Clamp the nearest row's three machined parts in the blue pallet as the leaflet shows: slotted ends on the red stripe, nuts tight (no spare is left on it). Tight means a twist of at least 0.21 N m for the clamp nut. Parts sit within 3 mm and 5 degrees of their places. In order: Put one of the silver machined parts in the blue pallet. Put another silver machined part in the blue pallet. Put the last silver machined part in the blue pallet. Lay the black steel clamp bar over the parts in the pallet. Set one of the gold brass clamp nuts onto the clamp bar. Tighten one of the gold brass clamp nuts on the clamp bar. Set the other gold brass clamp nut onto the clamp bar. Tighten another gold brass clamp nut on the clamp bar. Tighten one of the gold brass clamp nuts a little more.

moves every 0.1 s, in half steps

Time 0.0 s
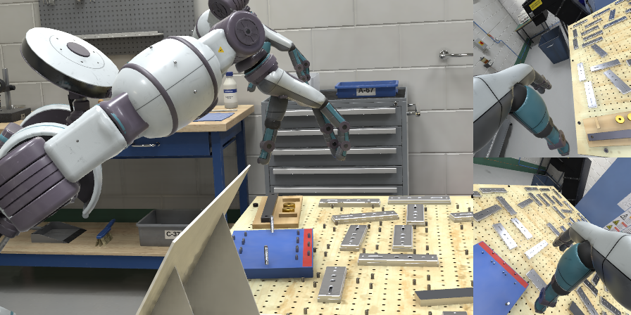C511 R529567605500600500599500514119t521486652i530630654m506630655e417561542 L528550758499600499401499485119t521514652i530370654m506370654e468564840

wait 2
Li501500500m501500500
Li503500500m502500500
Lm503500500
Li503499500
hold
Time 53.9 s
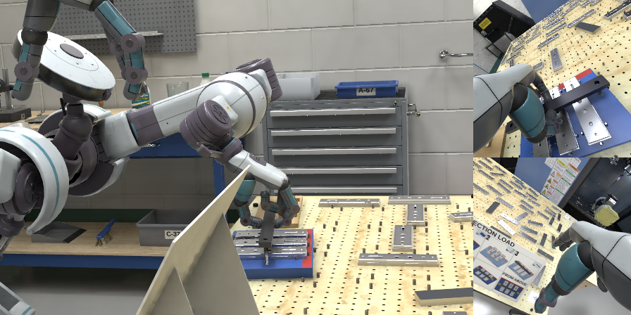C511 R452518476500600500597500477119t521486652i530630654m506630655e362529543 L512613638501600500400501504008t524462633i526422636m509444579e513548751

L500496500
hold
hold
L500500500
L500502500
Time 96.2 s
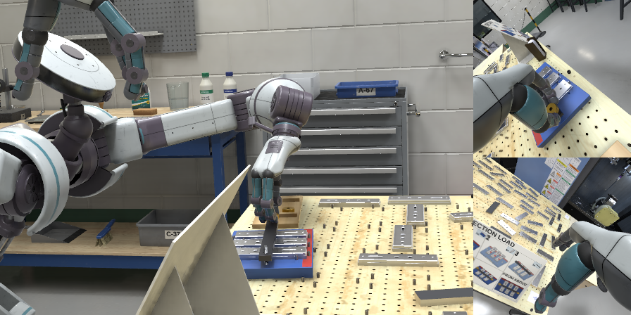C511 R452518476500600500597500477119t521486652i530630654m506630655e362529543 L515612665500600499546500589019t521462653i534423654m508421654e510572795

L500498500502600501500
L500500500502608501500e532516389
L500498500504614499500
L499498498504616499500e522500375
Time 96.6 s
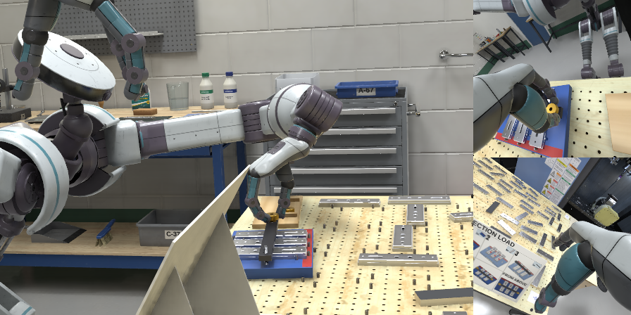C511 R452518476500600500597500477119t521486652i530630654m506630655e362529543 L515612665499600498596501529020t521462653i533423654m508421654e516577774

L499498498504590499500
L498498499504544499500
L498498501
hold
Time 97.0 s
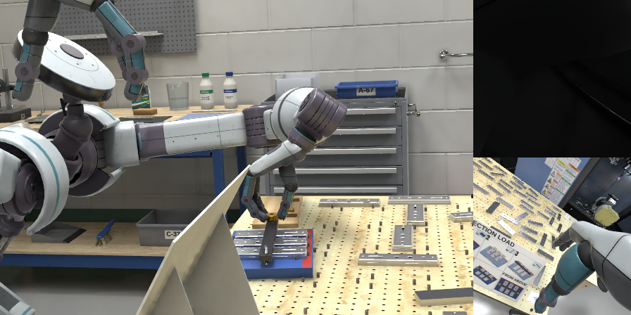C511 R452518476500600500597500477119t521486652i530630654m506630655e362529543 L516612664498600499599501488020t522463653i534423654m508422654e518578762

hold
Lt500489497i499505498m500505498
L498498501501498498500t501500500i500501500m500501500
L499498502501494498500t500501500i500499500m500499500
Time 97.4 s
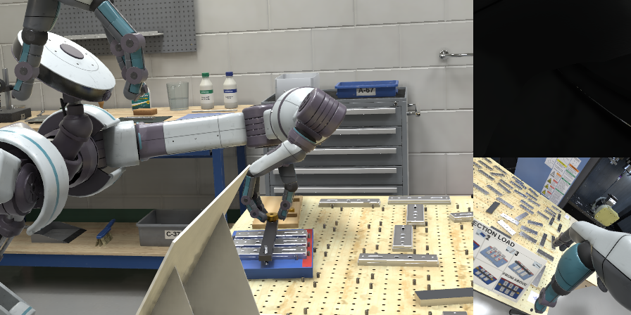C511 R452518476500600500597500477119t521486652i530630654m506630655e362529543 L515612664499600500599501489021t522464653i534423654m508422654e518577762

L499498502502488499500
L501500502502476499500t500500499i500499500m500499500e498494521
L501500502500460500500i500498500m500498500
L499500502499428498500t501503500i500495500m500495500e489496576
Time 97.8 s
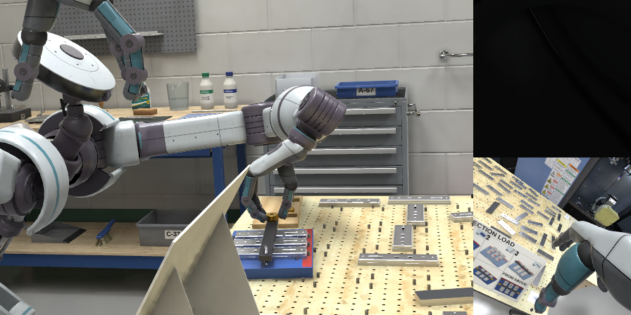C511 R452518476500600500597500477119t521486652i530630654m506630655e362529543 L515611664499600501600501506025t522466653i534422654m508420654e517577766

L499500502499398498500t500506500i500493500m500493500e481492606
L499498502498386499500t500506500i500494500m501495500e471484623
L497500503496386499500t499503500
L498498501496394499500t500500501e464470600
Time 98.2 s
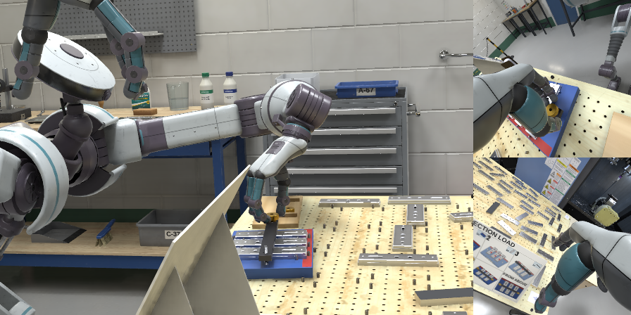C511 R452517476500600500597500477119t521486652i530630654m506630655e362529543 L515611665500600502566498575037t522472653i534415654m509414654e512573788

L498500499496406499500
L499500498496414499500t500499500e467454566
L500500500496420499500
L498498501496426499500
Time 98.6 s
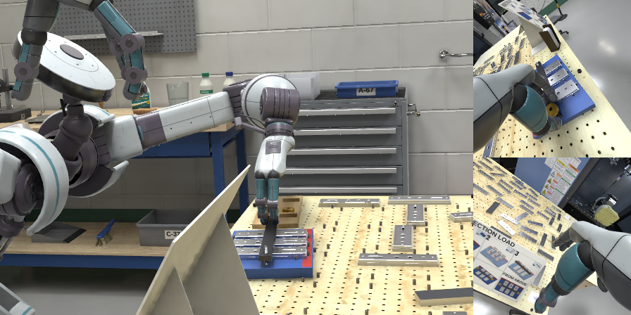C511 R451518476500600500597500477119t521486652i530630654m506630655e362529543 L515612664499600502506498600036t522470653i534414654m509414654e506564801

L498498501498428499500e478446519
L499500498497428497500
L499500498497426497500e493464496
L499500498499426498500
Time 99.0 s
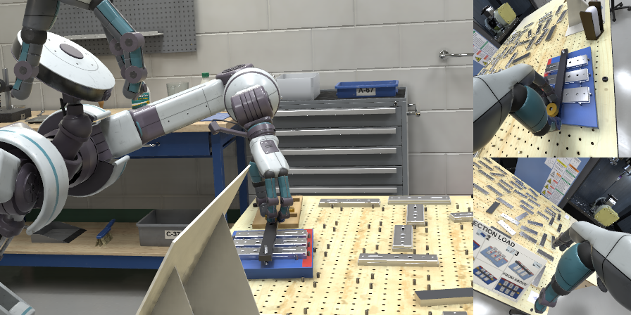C511 R451518476500600500597500477119t521486652i530630654m506630655e362529543 L515612664498600501454499589036t522471653i534414654m509414654e503554803

L501498498499424498500
L499500498499420496500
L499500498501414496500e512450428
L501498496501406498500
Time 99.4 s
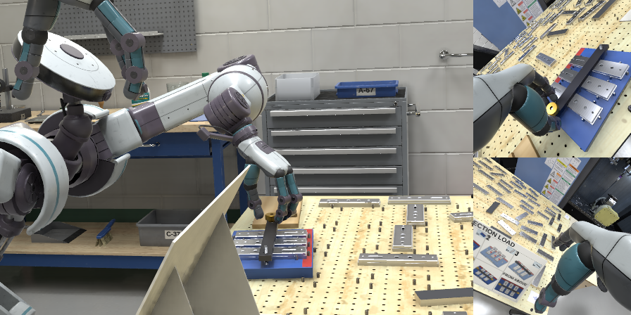C511 R452518476500600500597500477119t521486652i530630654m506630655e362529543 L515612664498600500412499548036t522471653i534414654m509414654e505546793

L501498496501398498500e514444383
L501500496503390497500e513446371
L503498497503390497500
L501500498503428497500e503476412
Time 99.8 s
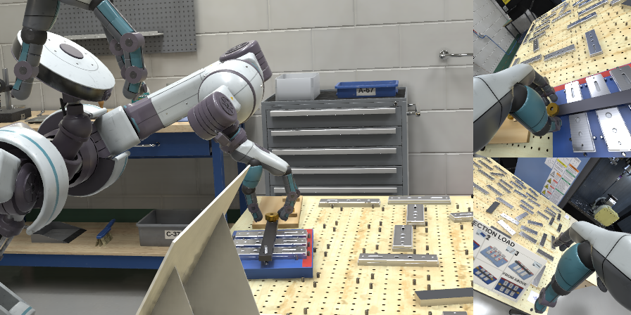C511 R451518476500600500597500477119t521486652i530630654m506630655e362529543 L515611664498600498404498471036t522471653i534414654m509414654e508538769

L502500499503472497500
L501498502504494499500
hold
hold
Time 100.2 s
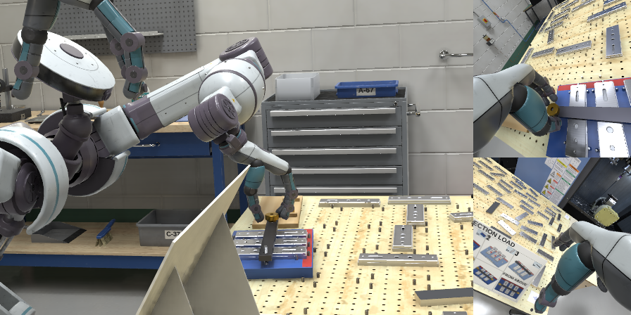C511 R452517477500600500597500477119t521486652i530630654m506630655e362529543 L515611664499600500409499459036t522471653i534414654m509414654e507536764

Lt500499500i500501500m500501500
L499502498500502500500t500496500i500504500m500504500
L500502500500506500500t500492500i500508500m500508500
L501500502500510500500t500490500i500510500m500510500
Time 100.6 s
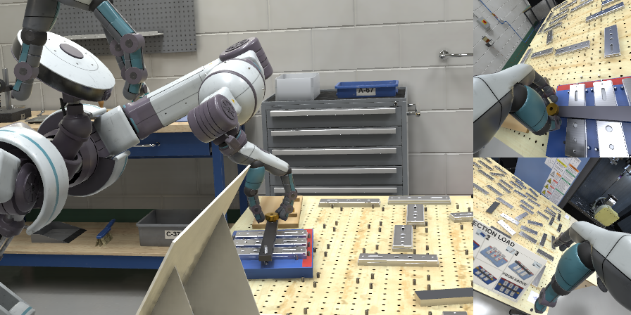C511 R452518476500600500597500477119t521486652i530630654m506630655e362529543 L515612664499600501408500461029t522467653i534418655m509418654e508536764

L501500502500522500500t500498500i500501500m500501500
L498500501500540500500t500493498i499502499m500502498
L498500501498568501500t501484494i498506497m499506496e495520574
L498500501498590501500t501479493i499509497m499509496
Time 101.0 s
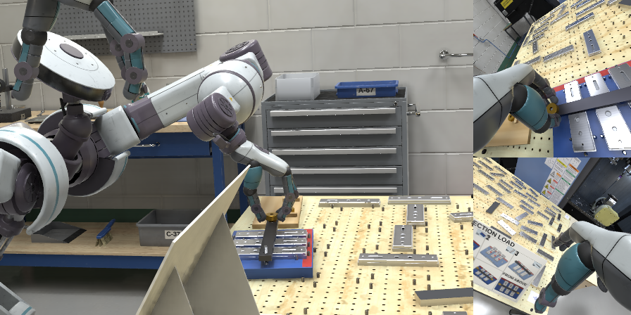C511 R452518476500600500597500477119t521486652i530630654m506630655e362529543 L515612664499600501400499491022t522462653i533421654m509420654e507538773

L499500502498600501500t501482494e488544616
L499498504498600501500t500481494i499510497m500511496
L501498502498594501500e480542597
L501498502497586503500e479532579
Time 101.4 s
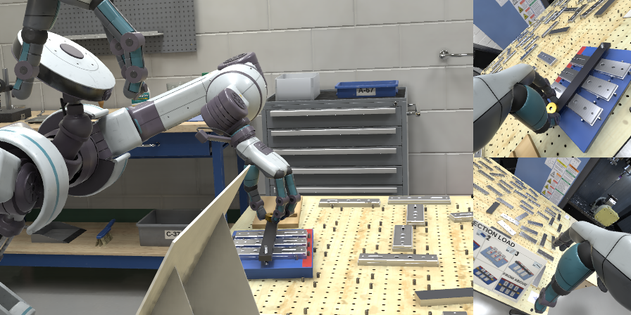C511 R452518476500600500597500477119t521486652i530630654m506630655e362529543 L515612664500600502420499560020t523462652i534422654m509420653e504547794

L501498502497580503500m500510497
L501498502497576503500e493540542
L501498502497574503500
L500498500499572502500
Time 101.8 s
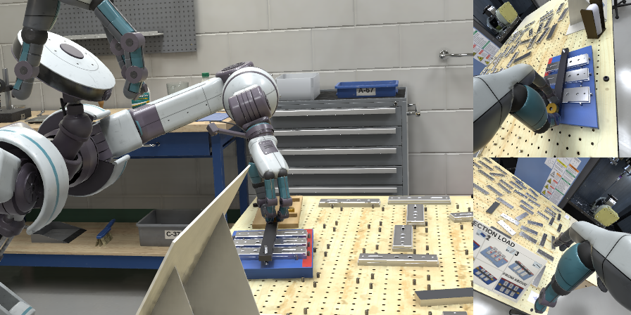C511 R452518476500600500597500477119t521486652i530630654m506630655e362529543 L515612664500600501465499594020t522462652i534423654m509420654e503554803

L500498500499572502500
L500498500499572502500e517550487
L501498502499576502500
L500498500501582502500e528548454
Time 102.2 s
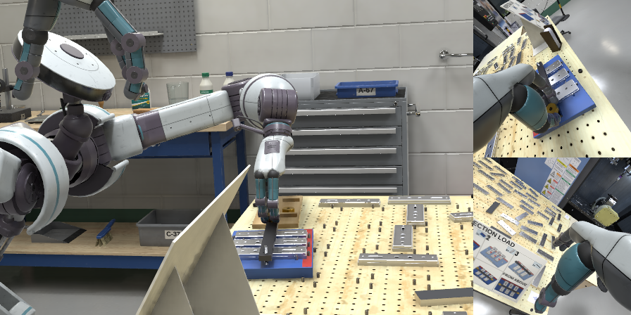C511 R452518476500600500597500477119t521486652i530630654m506630655e362529543 L515612665501600500519500598020t522462652i534423654m509420654e506566801

L500498500502586501500
L500498500502594501500e536536415
L500498500502602501500
L499498498504604501500t500481494i499507498e531514391
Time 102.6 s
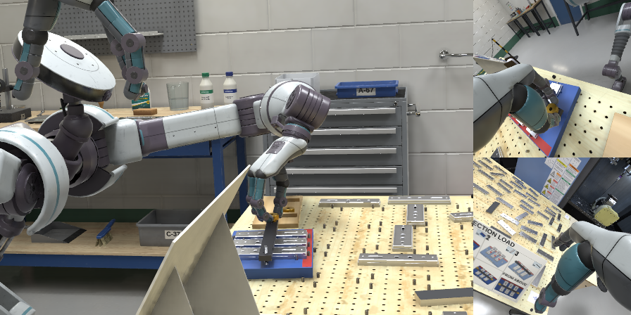C511 R452518476500600500597500477119t521486652i530630654m506630655e362529543 L515612665500600498578501563020t522462652i533423654m509420654e513575785

L499498498504604501500e524490389
L499498498504606499500e519482386
L499498498504596499500
L498498499506558498500
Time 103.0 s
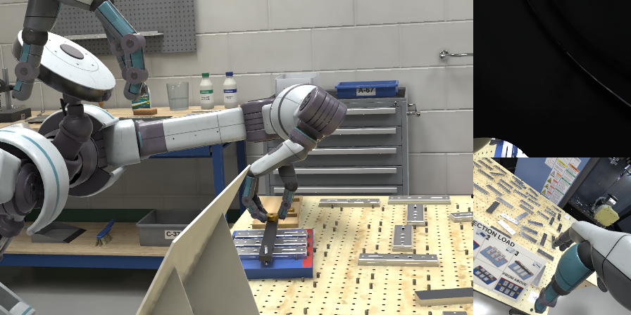C511 R452518476500600500597500477119t521486652i530630654m506630655e362529543 L516612665499600498600501492020t522462652i534423654m509421654e517575764

Le501488475
hold
hold
Lt500485496i499505499m500507497
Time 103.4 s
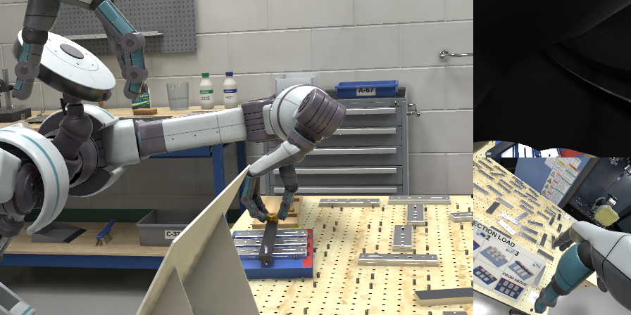C511 R452518476500600500597500477119t521486652i530630654m506630655e362529543 L516612665499600499599501483020t522463652i534424654m509421654e518573761

L498498501501498498500t500496499i500501500m500502499
L498498501501494498500t500501500i500499500m500499500
L498498501502490499500
L498498501502476499500i500499500m500499500
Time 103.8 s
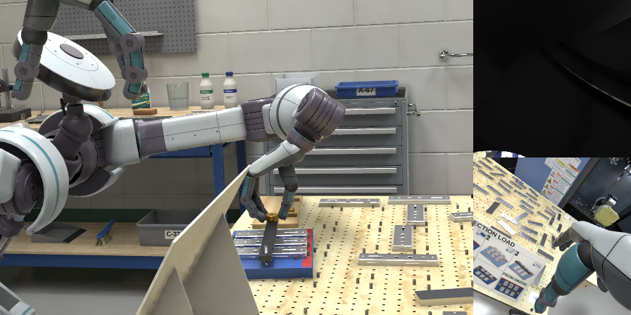C511 R451518476500600500597500477119t521486652i530630654m506630655e362529543 L515612664499600500599501487024t522465653i534422654m509420654e517573762

L498500501500458500500t500500499i500498500m500499500
L499500502500428500500t500502500i500496500m500497500e490498574
L499500502499400498500t500504500i500493500m500495500e482490603
L499498504498388499500t500505500e473484620
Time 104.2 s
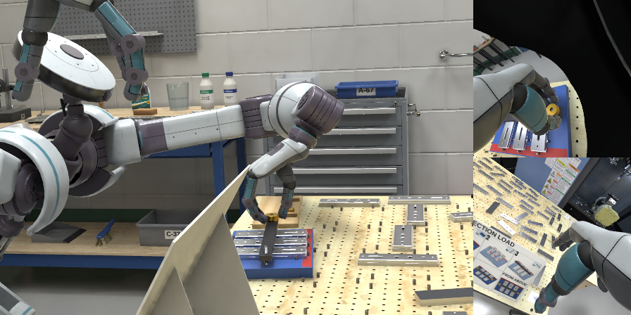C511 R452518476500600500597500477119t521486652i530630654m506630655e362529543 L515612664500600502593499537029t522467653i534418654m509417654e515572775

L497498503496386499500t500503500e466476618
L498498501496394499500
L498500501496406499500e463462588
L500500500496414499500i500499501
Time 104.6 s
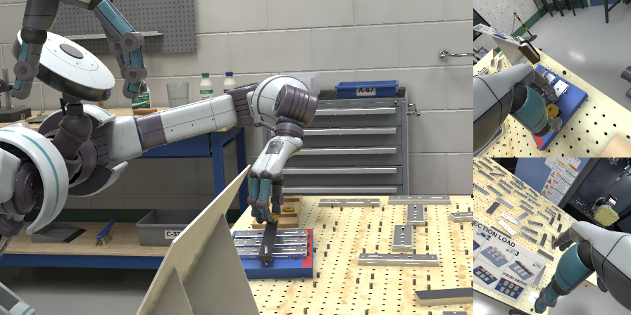C511 R451518476500600500597500477119t521486652i530630654m506630655e362529543 L515612665500600502540498592036t522470653i534415654m509414654e508565795

L498498501496422499500e466446554
L498498499496428499500
L498498501497430497500
L499500498497430497500
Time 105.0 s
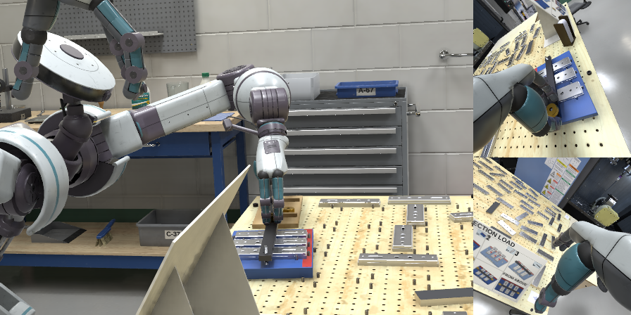C511 R451518476500600500597500477119t521486652i530630654m506630655e362529543 L515612665499600501485499599036t522470653i534414655m509414654e502554803

L499500498498430499500e491470498
L499500498499430498500e509508489
L502500499499426498500e519522474
L502502499499418498500
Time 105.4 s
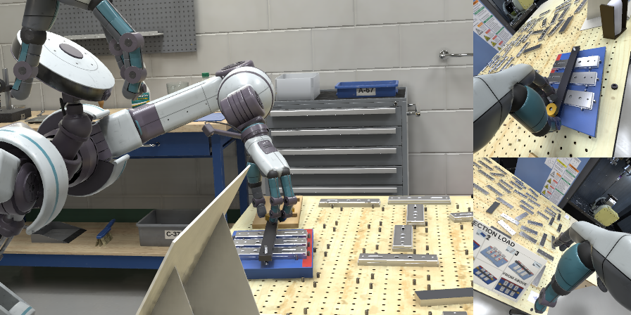C511 R451518476500600500597500477119t521486652i530630654m506630655e362529543 L515612664498600500437499578036t522470653i534414655m509414654e503553801

L501500498501414496500
L499498496503408495500
L499498496501402498500e517450393
L501498496501394498500e515448379
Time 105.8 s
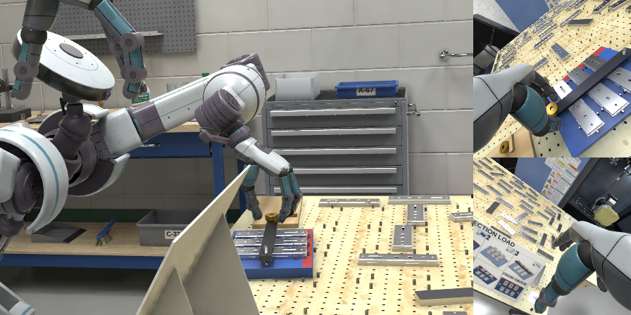C511 R451518476500600500597500477119t521486652i530630654m506630655e362529543 L515612664498600499402498520036t522470653i534414655m509414654e507545784

L503500497503390497500e512456369
L503498497505424496500
L499498498506470498500
L501498502504494499500
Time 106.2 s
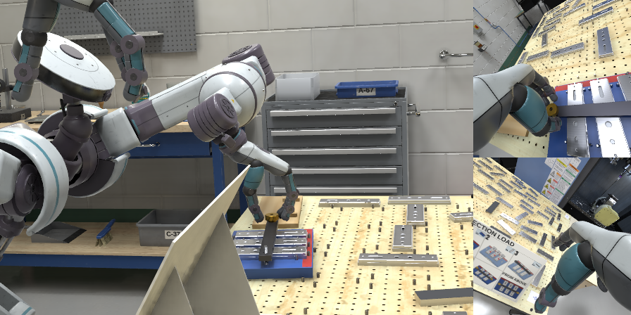C511 R452518476500600500597500477119t521486652i530630654m506630655e362529543 L515612663499600500406499467036t522470653i534414655m509414654e509540767

hold
hold
hold
hold
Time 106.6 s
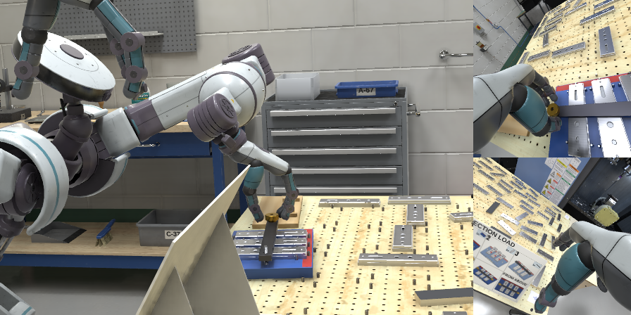C511 R452518476500600500597500477119t521486652i530630654m506630655e362529543 L515612664499600500406500467036t522470653i534414655m509414654e509540766

L499502498
hold
hold
hold
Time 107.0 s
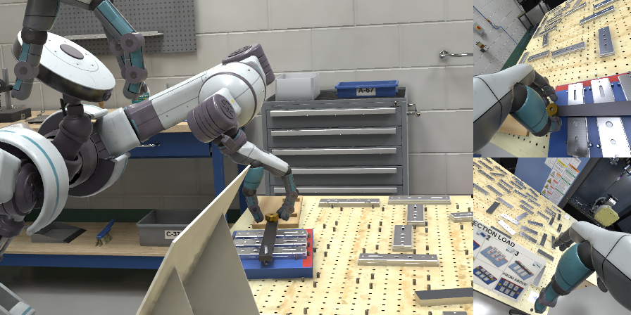C511 R452518476500600500597500477119t521486652i530630654m506630655e362529543 L515612664500600500406500467036t522470653i534414655m509414654e509540766

Li500502500
L501500502500502500500t500497501i500506500m500504501
L501498502500504500500t500493501i500509500m500507501
L500498500500510500500t500490500i500506499m500510500
L500500500500522500500t500495500i500507500m500506500
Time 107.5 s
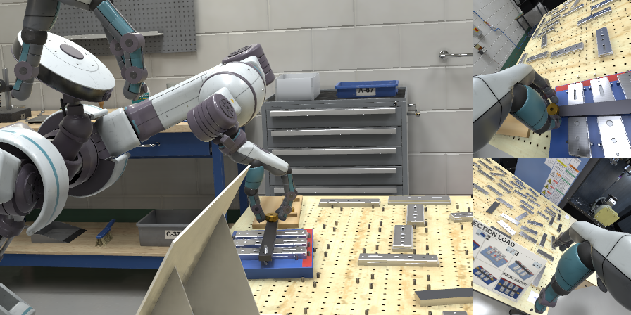C511 R452518476500600500597500477119t521486652i530630654m506630655e362529543 L515612664500600501404500470024t522465654i534421655m509420655e509540767

L500502500500540500500t499500500i500502500m500502499
L498502501498568501500t500492498i499505499m500505498e491516578
L498502501499594502500t501482495i498508497m499509496
L497500503499602502500t502476492i498511496m499512495e485548613
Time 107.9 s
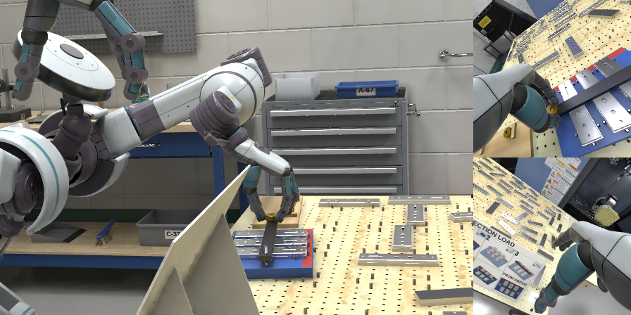C511 R452518476500600500597500477119t521486652i530630654m506630655e362529543 L515612664499600502402499518021t522463653i534423655m509421655e507544782

L497500503496598501500
L499500502496590501500e478536590
L499498502496582501500t501479493e478524569
L499498502499578502500
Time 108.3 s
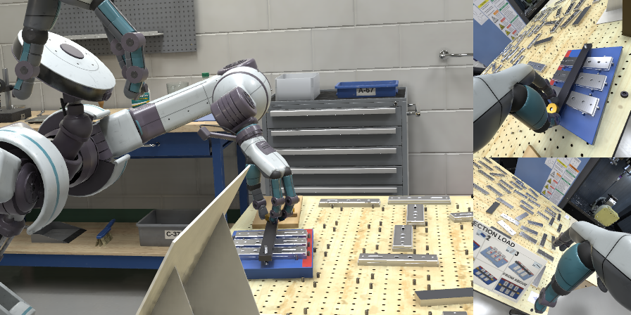C511 R452518476500600500597500477119t521486652i530630654m506630655e362529543 L515612664500600501435499576019t522462653i534423655m508422655e504551799

L501498502499576502500
L501498502497574503500
L500498500497572503500e507542504
L500498500499574502500
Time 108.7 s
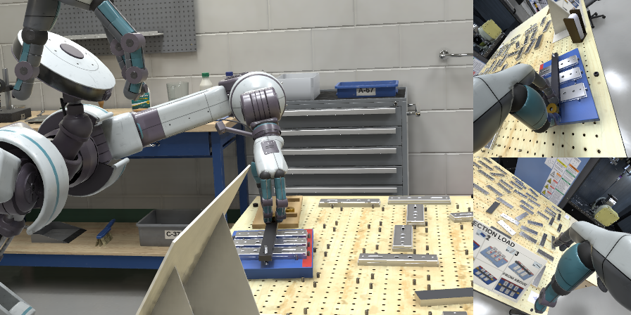C511 R452518476500600500597500477119t521486652i530630654m506630655e362529543 L515612664500600500485500599019t522462653i534423655m508422654e504561804

L500498500501576502500
L500498500501578504500
L500498500501582504500e529542444
L500498500502590501500
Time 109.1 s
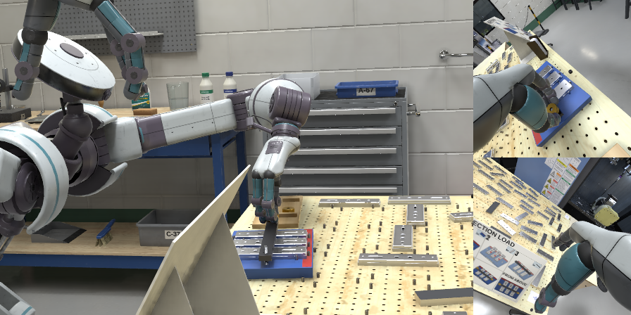C511 R452518476500600500597500477119t521486652i530630654m506630655e362529543 L515612665500600499542501591019t522462653i534423655m508422654e509571796

L500498500502598501500e534530409
L502498499502606501500
L500498500504610501500e529502383
L499498498504610499500e521482386
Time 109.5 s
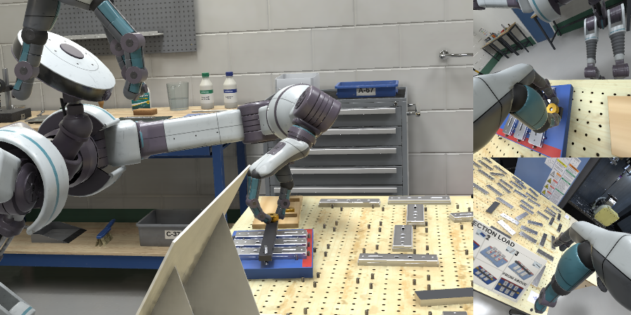C511 R452518476500600500597500477119t521486652i530630654m506630655e362529543 L515612665499600498594501535019t522462653i534423654m508422654e516577776

L499496498504600499500
L499496498506560498500
L500498500506520498500
hold
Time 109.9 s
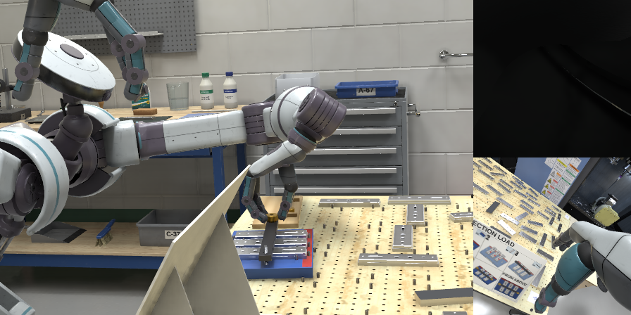C511 R452518476500600500597500477119t521486652i530630654m506630655e362529543 L516612664499600499599501489019t523462653i534423654m508422654e518576762

hold
L498496501502500499500t500487497i499507498m500506498
Lt500496499i500502499m500502499
Lt500500499i500499500m500499500
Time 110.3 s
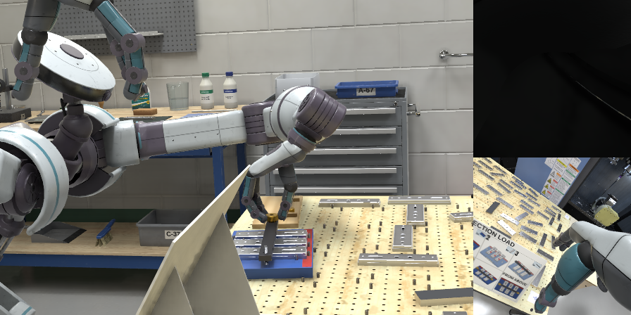C511 R452518476500600500597500477119t521486652i530630654m506630655e362529543 L515612664499600500599501489020t522463653i534423655m508422655e518576762

Lt500500499
Lt500500499i500499500m500499500
L500498500i500499500m500499500
Lt500502500i500496500m500497500
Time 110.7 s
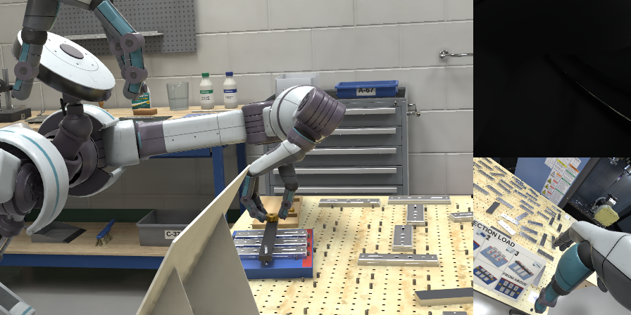C511 R452518476500600500597500477119t521486652i530630654m506630655e362529543 L515611664499600500599501489024t522465653i534422655m508420655e518575762

Lt500507500i500492500m500492499
Lt499512501i500489500m500490500
Lt499509501i500491500m500491500
Lt499504500
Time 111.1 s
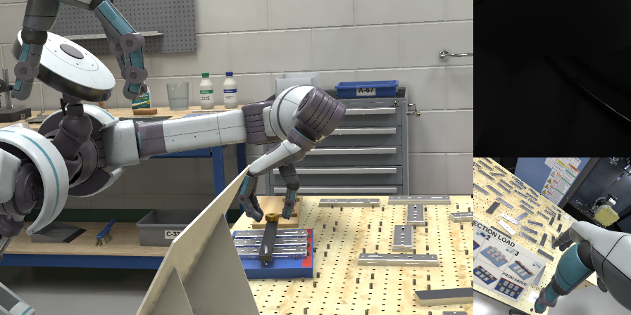C511 R452518476500600500597500477119t521486652i530630654m506630655e362529543 L515611664499600500599501489044t522475653i534411655m508411654e518575762

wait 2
Lm501500500
hold
L500498500
hold
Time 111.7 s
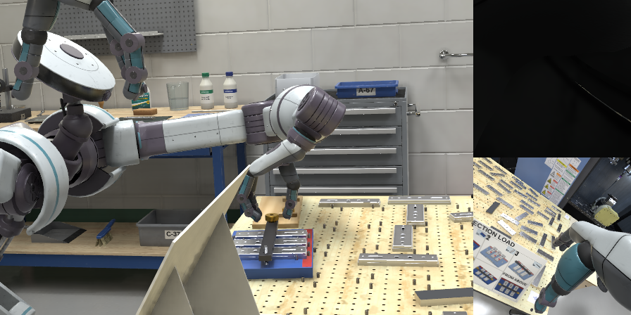C511 R452518476500600500597500477119t521486652i530630654m506630655e362529543 L515611664499600500599501489046t521475653i534409655m509409655e518575762

L500498500
L501492502500498500500e498488507
L502470506500490500500e497476511
L501454512500476500500e495472526
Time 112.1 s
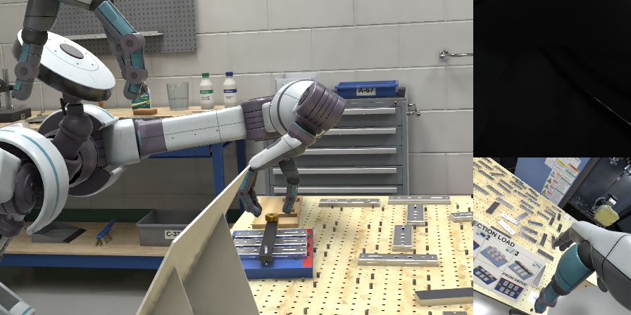C511 R452518476500600500597500477119t521486652i530630654m506630655e362529543 L516607665499600500600501494046t521475653i534409655m509409655e517573763

L505468526500448500500e490486567
L509490537500422500500e483496605
L511500545498412501500e474498624
L511500547496410501500e465496629
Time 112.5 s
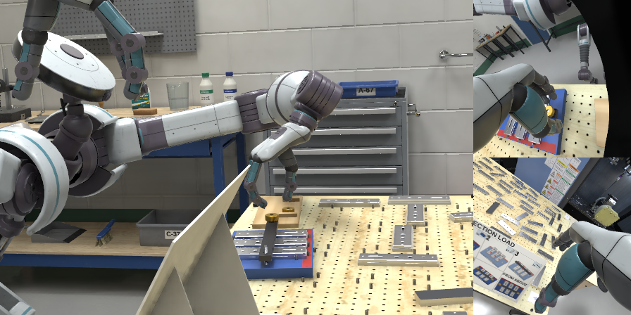C511 R452518476500600500597500477119t521486652i530630654m506630655e362529543 L518604673500600501587500549046t521475653i534409655m509409655e514570782

L509500545496410499500e455494632
L508500543498410499500e448486623
L508500541498408501500e444484614
L510500541496408501500e436478608
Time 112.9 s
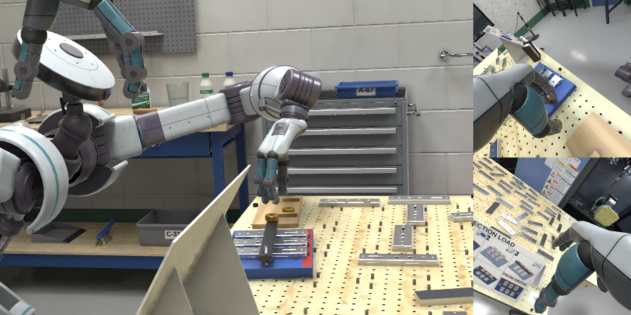C511 R451518476500600500597500477119t521486652i530630654m506630655e362528543 L520604682499600501537499593046t521475653i534409655m509409655e503567807

L510504543496410499500e435476600
L510502543498410499500e439472582
L510500541498414499500e444470566
L509500539498416499500e451472554
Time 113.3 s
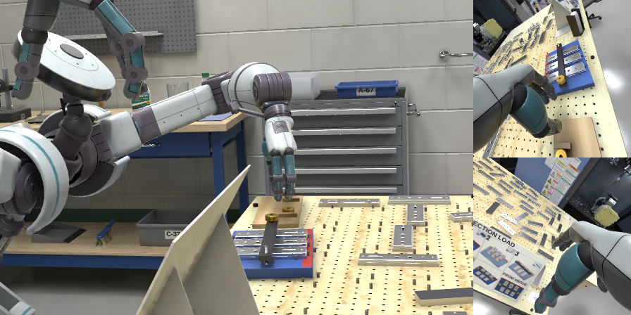C511 R452517476500600500597500477119t521486652i530630654m506630655e362529543 L522605691499600500473499596046t521475653i534409655m509409655e491561824

L509500539499418498500e461474538
L509500539499418498500e476490524
L509500539501416498500e492500509
L512502540501412498500e501490496
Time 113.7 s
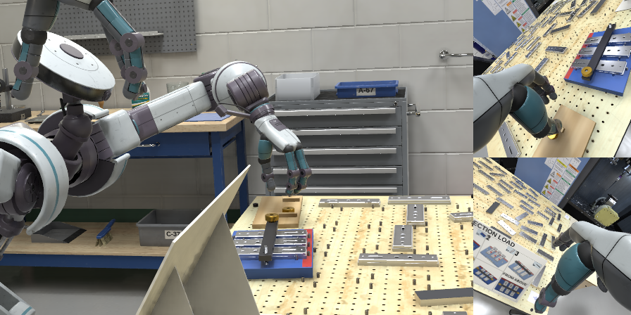C511 R452518476500600500597500477119t521486652i530630654m506630655e362529543 L524605699498600499421499562046t521475653i534409655m509409655e485558830

L512502540501410498500e508476483
L512502540501410498500e514468471
L511512538504414499500e523472464
L511528536504422499500e528482459
